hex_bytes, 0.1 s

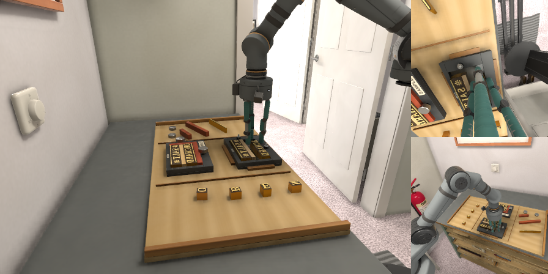R 151 330 812, 0 100 0, 79 0 62, 36. Base. Camera 1182, -1 37 93, 100 3 0

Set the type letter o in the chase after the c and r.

7FE8017F5800800800A47800800800
